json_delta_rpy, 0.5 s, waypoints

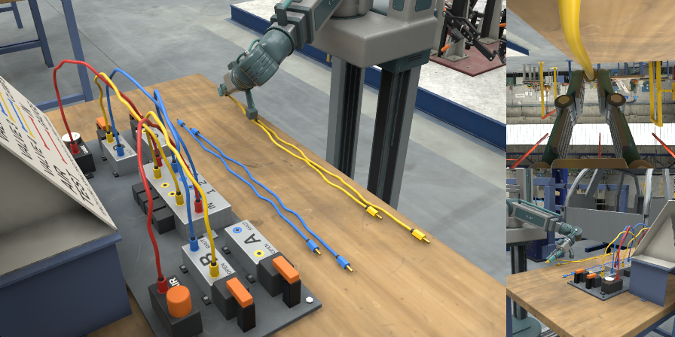R 466 31 68, -4 -82 -58, 100 -5 0, 13. Camera 1053 1131 633, -43 -71 -55, -85 53 -3

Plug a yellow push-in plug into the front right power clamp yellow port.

{"arm": {"position": {"x": 60.3, "y": 25.4, "z": 44.7}, "rotation": {"roll": 25.7, "pitch": -1.5, "yaw": -25.4}, "grip": 0.00}}
